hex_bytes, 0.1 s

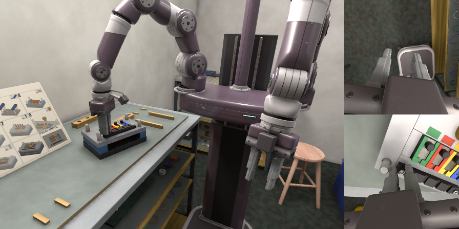R -239 350 714, 0 100 1, 16 -1 99, 14. L 216 313 403, -15 98 -16, -72 1 70, 36. Base. Camera 462, 1 36 93, 100 -3 0

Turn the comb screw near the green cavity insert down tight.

7FE7FD8057F7805548D8D8008008008008008009CC800800800
